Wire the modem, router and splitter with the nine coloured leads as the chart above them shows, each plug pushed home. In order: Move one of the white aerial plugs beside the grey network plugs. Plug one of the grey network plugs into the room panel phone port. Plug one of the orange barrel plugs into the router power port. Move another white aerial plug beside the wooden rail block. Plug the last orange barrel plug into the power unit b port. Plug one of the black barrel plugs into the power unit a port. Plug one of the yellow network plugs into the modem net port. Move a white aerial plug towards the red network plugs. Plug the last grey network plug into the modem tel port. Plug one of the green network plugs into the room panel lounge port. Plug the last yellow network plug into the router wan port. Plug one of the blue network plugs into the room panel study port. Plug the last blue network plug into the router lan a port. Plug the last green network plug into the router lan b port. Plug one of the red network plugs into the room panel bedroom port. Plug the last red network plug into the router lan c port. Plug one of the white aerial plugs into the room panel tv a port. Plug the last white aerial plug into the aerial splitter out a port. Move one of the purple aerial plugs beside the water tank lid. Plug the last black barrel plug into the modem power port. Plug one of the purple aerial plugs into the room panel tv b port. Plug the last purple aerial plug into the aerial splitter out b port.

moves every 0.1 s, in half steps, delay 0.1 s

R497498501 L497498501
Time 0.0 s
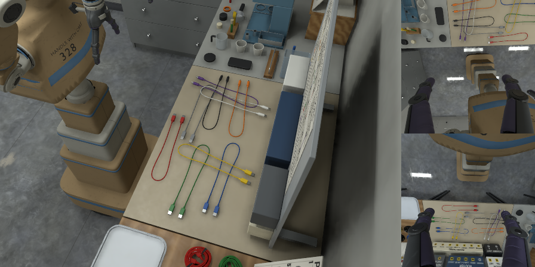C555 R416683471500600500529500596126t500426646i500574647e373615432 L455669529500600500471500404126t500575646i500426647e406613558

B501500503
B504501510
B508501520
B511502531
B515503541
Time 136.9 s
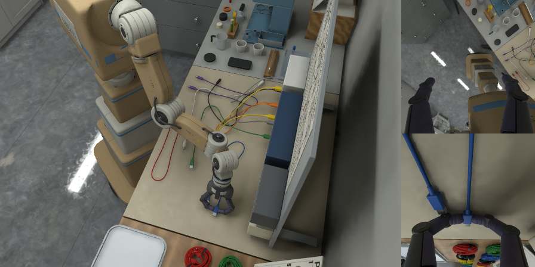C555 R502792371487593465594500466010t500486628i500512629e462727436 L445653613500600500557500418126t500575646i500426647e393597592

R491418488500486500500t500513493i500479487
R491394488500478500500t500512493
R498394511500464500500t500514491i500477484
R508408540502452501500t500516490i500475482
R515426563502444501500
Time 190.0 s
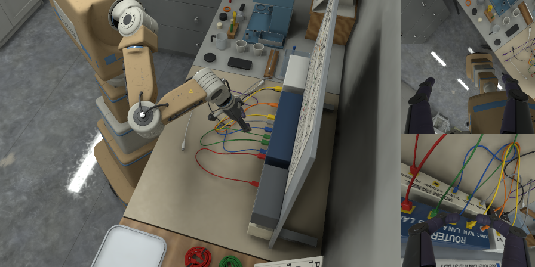C555 R530745439550586513474501597026t500478630i500521631e453690399 L445653613500600500557500418126t500575646i500426647e393597593

R488516619504456493500
R490514620507458493500
R492512624508458491500
R497508624508460491500
R501504622510464492500
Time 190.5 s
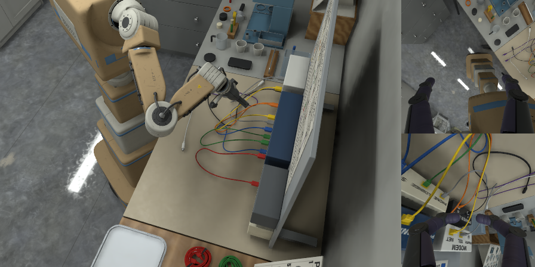C555 R527750471546582534440501580026t500478630i500521631e463695404 L445653613500600500557500418126t500575646i500426647e393597593

R503500621512466491500
R506498625513468489500
R511496624512472491500
R519498626511474493500
R528506623509480494500
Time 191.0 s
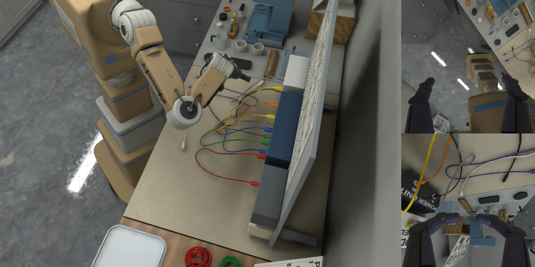C555 R529751504540574554419500559026t500478630i500521631e479703416 L445652613500600500557500418126t500575646i500426647e393597593

R544524609500492500500
R558542589491504506500
R569556549480518514500
R572566513472528518500
R571574492470532522500
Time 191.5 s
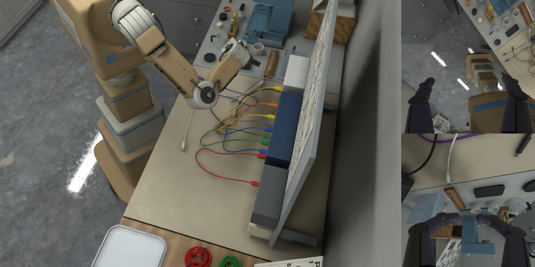C555 R543760529535578552418499557026t500478630i500521631e492714444 L445653613500600500557500418126t500575646i500426647e393597593

R567578482471532524500
R547572484477518519500
R527562491484502511500
R510540495491496504500
R502516497496496500500
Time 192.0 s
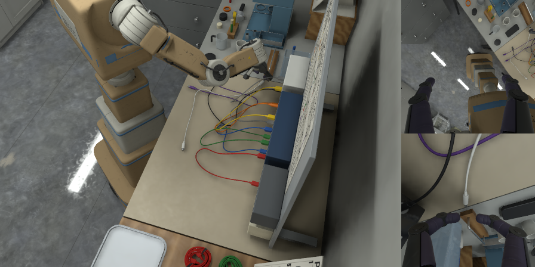C555 R557780526527592528429499571026t500478630i500521631e500710465 L445652613500600500557500418126t500575646i500426647e392597593

R499502497498498499500
hold
hold
hold
R497514498
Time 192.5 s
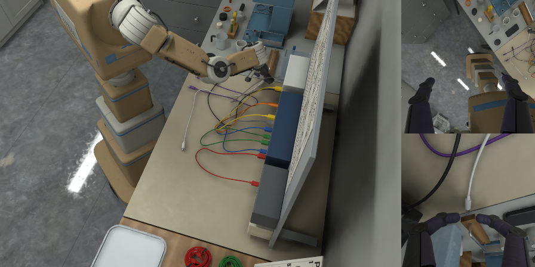C555 R558783525526593527428500569026t500478630i500521631e501709466 L445652613500600500557500418126t500575646i500426647e392597593

R498530496
R498532496
R497528498t500505500i500495500
R496522500
R497514501t500505500i500495500
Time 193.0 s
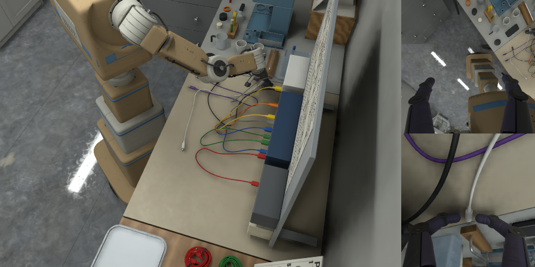C555 R558791525526593527428500569022t500481630i500519631e500711468 L445652613500600500557500418126t500575646i500426647e393597593

R497504501t500503500i500495500
Ri500495500
Rt500502501
R494502499t500502501i500496501
Rt500498501i500500501
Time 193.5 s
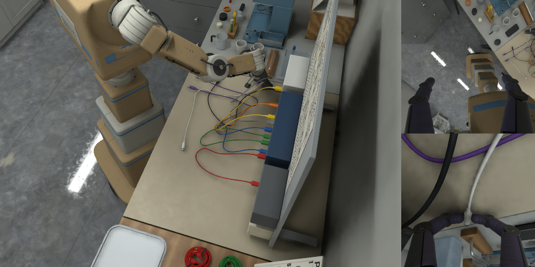C555 R558792525526593527428500569010t500485629i500512630e500711469 L445652613500600500557500418126t500575646i500426647e393597593

Rt500504497i500491495
Rt500511493i500482488
Rt500516490i500476483
Rt500515491i500478484
R494496499t500516491i500477484
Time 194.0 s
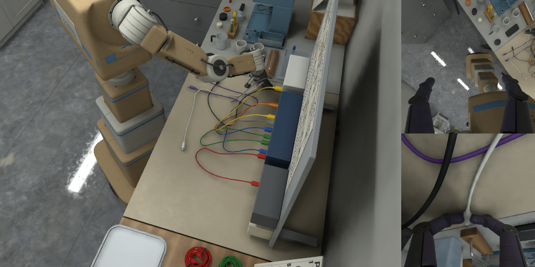C555 R558792525526593527428500569007t500486628i500510628e500711469 L445652613500600500557500418126t500575646i500426647e393597592

R493480500500498500500i500476484
R492456502500500500500t500516490
R488428509505518496500t500513492i500480486
R483410516508538491500t500509494i500485490e480522476
R481414519509552485500t500511493i500483488
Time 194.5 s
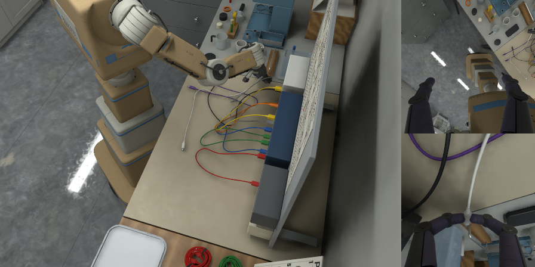C555 R556782526531591527434500575006t500487629i500510630e499711465 L445652613500600500557500418126t500575646i500426647e393597592

R480426521510560483500t500513492i500480486
R473432514509564482500t500514491i500478484
R467434501506564483500t500516490i500476482
R455438475503560483500
R442442448502554485500
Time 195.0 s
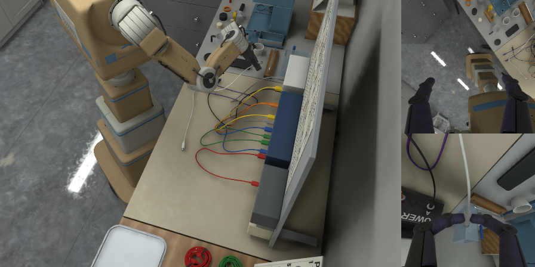C555 R551763528555583510483500599006t500487629i500510630e490720466 L445652613500600500557500418126t500575646i500426647e393597592

R435452425500544488500
R433464410498534492500
R430474399497528498500
R430480399498522503500
R428486395501520510500
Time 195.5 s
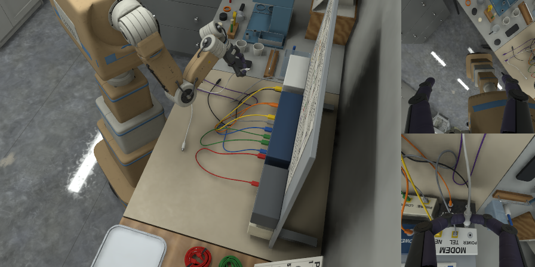C555 R534753505560580491516499599006t500487629i500510630e471731462 L445652613500600500557500418126t500575646i500426647e393597592

R429494398501518517500
R428502400503514523500e399512492
R429506398505510526500
R433510398505508526500
R435516395505508526500
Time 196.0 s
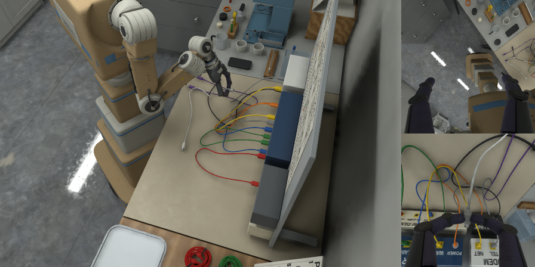C555 R515753478543590489527499596006t500487629i500510630e443736458 L445652613500600500557500418126t500575646i500426647e393597592

R439520393504506524500
R443524390504504521500
R447526388503502518500
R449528387502504515500
R449526387500506512500
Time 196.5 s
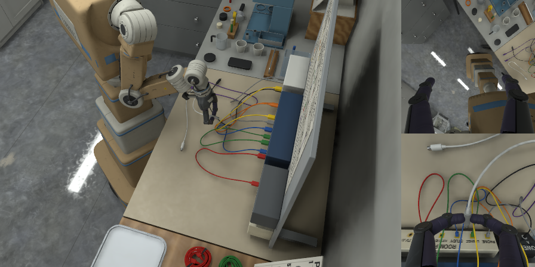C555 R500760450524597494530498595006t500487629i500510630e427734465 L445653613500600500557500418126t500575646i500426647e393597592

R446524385499508509500
R446522385497512505500
R446520385496516502500
R447516383497518498500
R453514385496514495500
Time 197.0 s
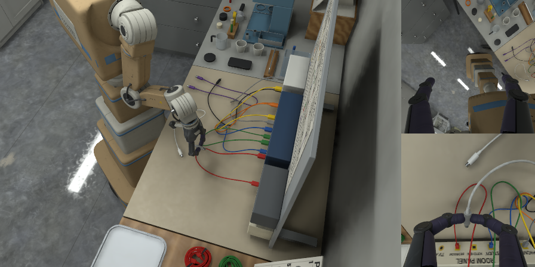C555 R487766420520598493539499592006t500487629i500510630e430735465 L445653613500600500557500418126t500575646i500426647e393597592

R479514384493504493500
R509512386491492492500e591500462
R546508406494478491500e612492465
R577508427495470490500e618482471
R597514440493476489500e610474478
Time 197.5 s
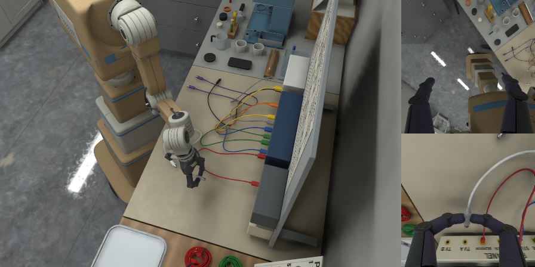C555 R491770392529595492532498595006t500487629i500510630e452735457 L445653613500600500557500418126t500575646i500426647e393597593

R603520450493488489500e589470481
R609528456495500490500e570472482
R608532461495510490500e549474478
R592530472497510493500e533478473
R570526482498506499500
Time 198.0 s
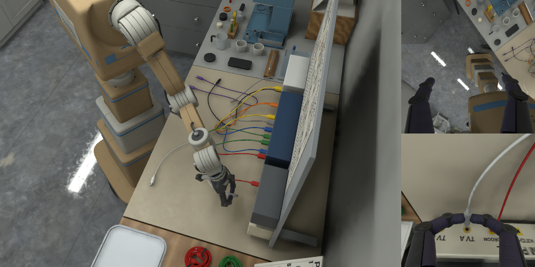C555 R519778379537592490528499596006t500487629i500510630e474728450 L445652613500600500557500418126t500575646i500426647e393597593

R541516490
R519506495497502501500
Rt500514491i500477483
Rt500510494i500482488
Rt500507496i500487492
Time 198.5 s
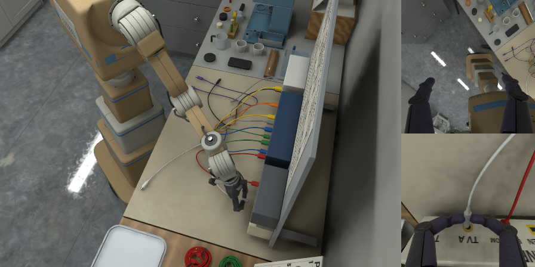C555 R527781377535593488530500595006t500487629i500510630e477725445 L445652613500600500557500418126t500575646i500426647e393597593

Rt500506496i500489493
hold
Rt500507496
R500496500501498503500
R504498500504496509500
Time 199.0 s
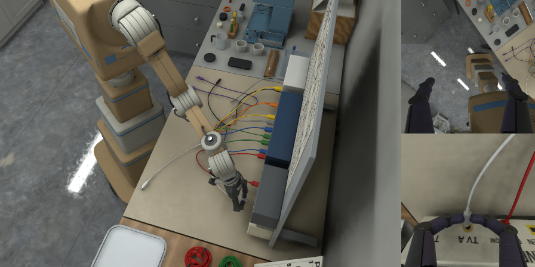C555 R527781377535593489530500595007t500486629i500510630e477725445 L445652613500600500557500418126t500575646i500426647e393597593

R506500501506496513500
R506500501505494515500
R505498499504496512500
R505496499
R508494498
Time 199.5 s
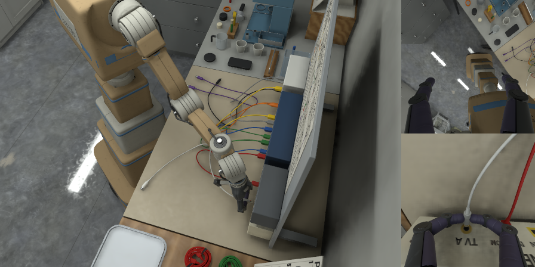C555 R529782377525597494527500596007t500486629i500510630e478722439 L445652613500600500557500418126t500575646i500426647e393597593

R508496498
R508496498
R508494498
R509494496t500508496i500488493
Rt500510495i500485491
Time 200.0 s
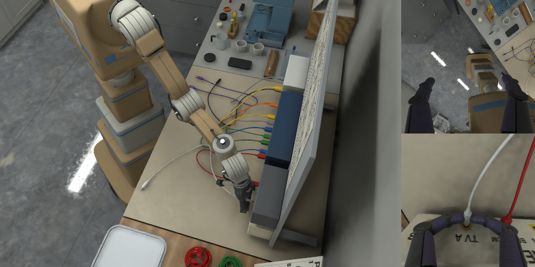C555 R531782377525597494527499596007t500486629i500510629e479720437 L444652613500600500557500418126t500575646i500426647e393597593

Rt500511493i500482489
Rt500513492i500480487
Rt500515491i500478485
R507498497t500516489i500476482
R510500495
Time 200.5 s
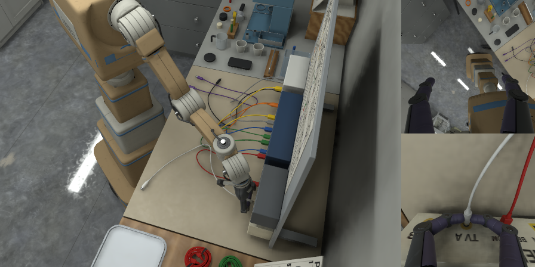C555 R531782377525597494527499596007t500487629i500510629e480720437 L445653613500600500557500418126t500575646i500426647e393597592

R515500495
R518498494
R518498494498498499500
R515498495
R512498496
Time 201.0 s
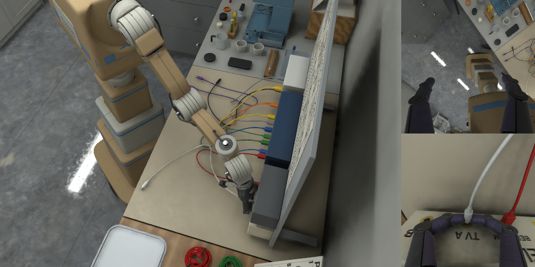C555 R533782376525597494526499596006t500488627i500510628e481718435 L444653613500600500557500418126t500575646i500426647e393597592

Rt500514492i500476484
hold
hold
R503498499
R500498500500500500500t500511495i500481489
Rt500504498i500493497
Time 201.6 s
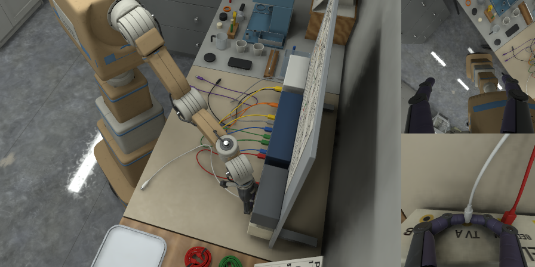C555 R534782376526596494526499596006t500488627i500510628e481718435 L444653613500600500557500418126t500575646i500426647e393597592

Rt500499500i500501500
Rt500497500i500502500
Rt500495500i500504500
hold
R496496500
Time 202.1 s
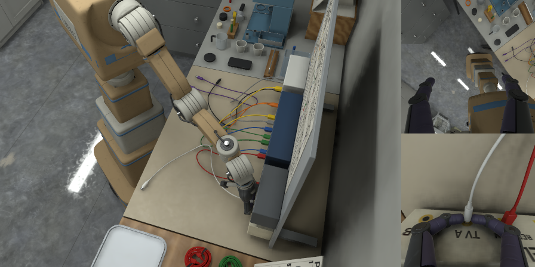C555 R534782376525597494527499596011t500485627i500513629e481718435 L445653613500600500557500418126t500575646i500426647e393597592

hold
hold
Rt500499500
hold
R485492505500504500500
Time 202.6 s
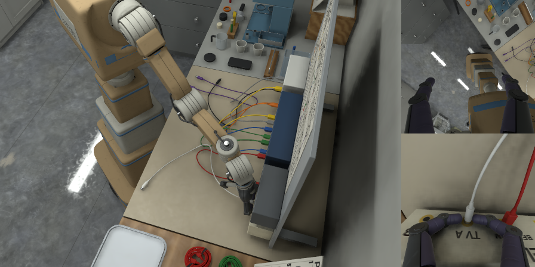C555 R534782375525597494526499596016t500482627i500515629e481718435 L445652613500600500557500418126t500575646i500426647e393597593

R474490505498508499500t500504503i500497502
R478494505
R491496504500502500500t500504502i500501501
Rt500504500
Rt500504500
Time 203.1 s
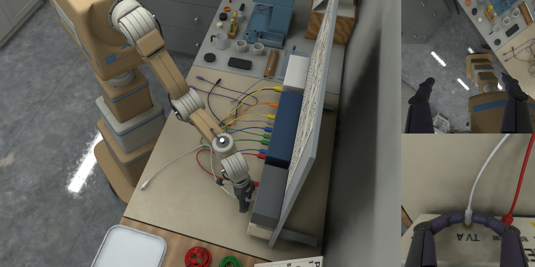C555 R531781376525596492530500595011t500486630i500514631e479721438 L445652613500600500557500418126t500575646i500426647e393597593

Rt500504500
R497496501t500501500
Rt500501498i500494497
hold
Ri500495498
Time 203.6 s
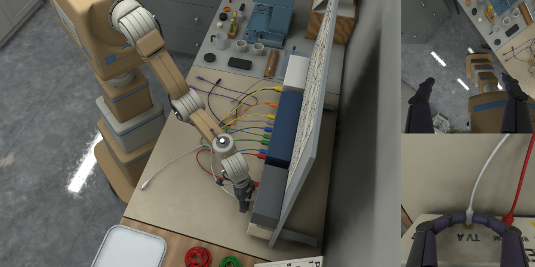C555 R530781376525596492530500595008t500489629i500514630e479721438 L445652613500600500557500418126t500575646i500426647e393597593

Rt500502499
Rt500503498i500495498
Rt500504498
Ri500494497
Rt500505498i500493497
Rt500506497i500492496
Ri500491496
Rt500507496i500490495
Ri500489494
hold
Rt500508495i500487493
hold
Rt500509494i500486492
R500498500t500510494i500485491
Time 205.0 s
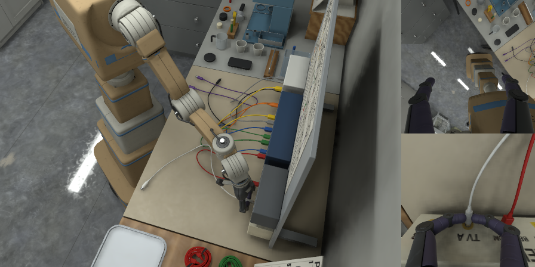C555 R530781376525596492530500595007t500489629i500513630e479721438 L445652613500600500557500418126t500575646i500426647e393597593

R501500498
R504500498t500511493i500483490
R507498497
R509498496t500511493i500482489
R512496496
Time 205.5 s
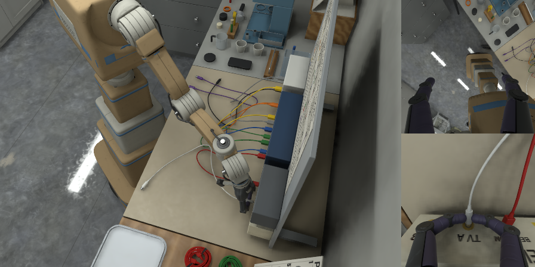C555 R531782376525597492530500595007t500489629i500513630e479720437 L444653613500600500557500418126t500575646i500426647e393597592

R515496495t500512492i500480488
R515496495
R512496496
Rt500514491i500479486
hold
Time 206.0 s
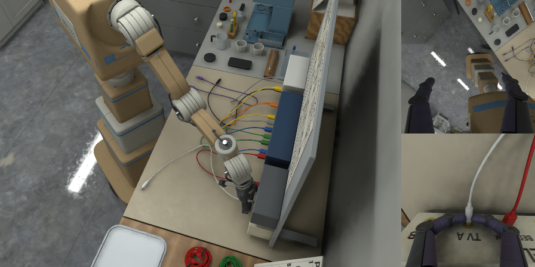C555 R532782375525597493530499595006t500489629i500512630e480718435 L444653613500600500557500418126t500575646i500426647e393597592

hold
R504496498t500515490i500477485
R500496500500500500500t500511493i500482489
Rt500504498i500493497
Rt500499500i500501500
Rt500497500i500503500
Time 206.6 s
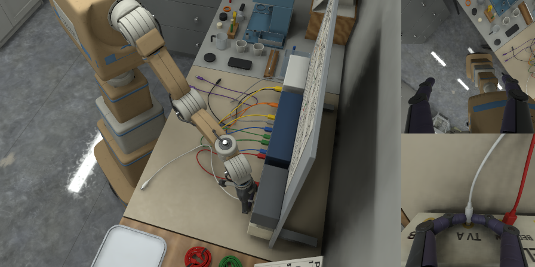C555 R532782375525597493530499595006t500489629i500512630e480719436 L445653613500600500557500418126t500575646i500426647e393597592

Rt500495500i500505500
Rt500492501i500506501
Ri500504501
R495496501t500497501
R495496501
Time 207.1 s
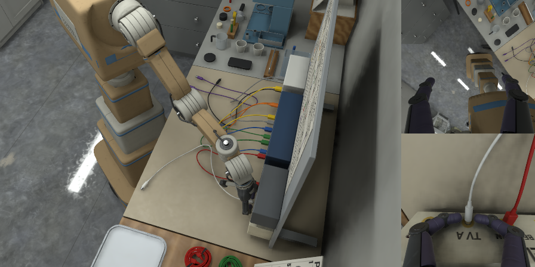C555 R533782375525597493530499595021t500480630i500518630e481719436 L445652613500600500557500418126t500575646i500426647e393597593

R486498503
R480500506t500507500i500495500
R485498505
R492498502i500495500
Rt500503499i500495500
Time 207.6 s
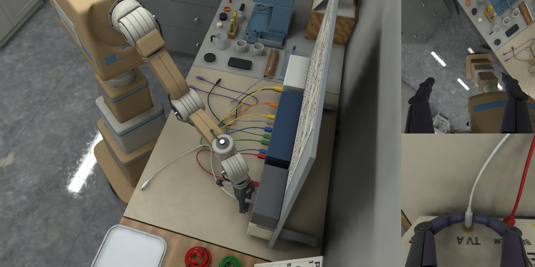C555 R530783376525597493530499595012t500486630i500515631e479720437 L445652613500600500557500418126t500575646i500426647e393597593

Rt500502500i500495500
Rt500503500i500495500
Rt500503500i500495500
Rt500504500i500495500
Rt500504500i500495500
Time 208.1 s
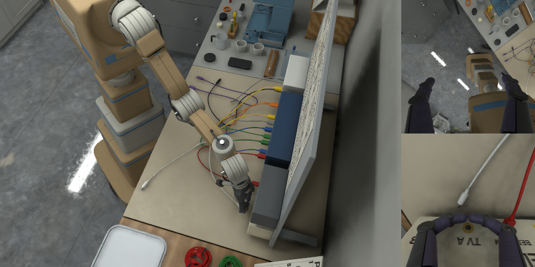C555 R530783376525597493530499595001t500491630i500508631e479720437 L445652613500600500557500418126t500575646i500426647e393597593

Rt500504500i500497500
Rt500504497i500493496
Rt500502498i500495497
hold
R497496501498502499500i500496498
R493496500498512499500t500498499i500501499
R487496499498524499500t500490501i500510500
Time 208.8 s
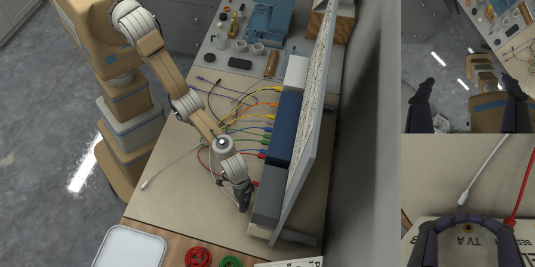C555 R530783376525596492532500595000t500493630i500505631e479721437 L445652613500600500557500418126t500575646i500426647e393597593

R479498496498538496500t500486501i500516500
R475498494498548496500t500488501
R480502495498546496500t500494500e499508518
R484504495496536495500t500498499e502504515
R491504499497522498500t500500499
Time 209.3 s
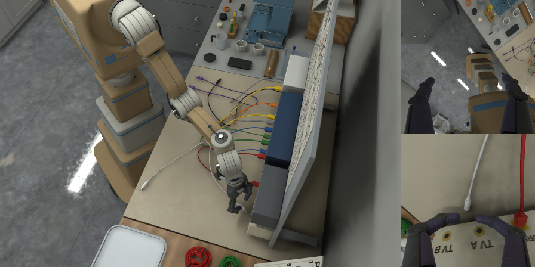C555 R525783374523595481563500577026t500478631i500521631e477724442 L445652613500600500557500418126t500575646i500426647e393597593

R495500501498510499500
hold
hold
hold
R494510499500502500500
R490524497
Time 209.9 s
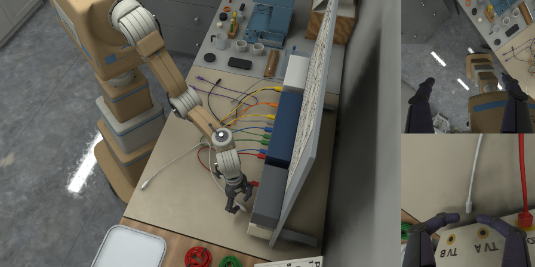C555 R525784374523595478569500573027t500478630i500522631e476724444 L445652613500600500557500418126t500575646i500426647e393597593

R492530498502502501500
R496524500t500505500i500495500
R499518502
R501514505t500504500i500495500
R501506505498500499500t500503500i500495500
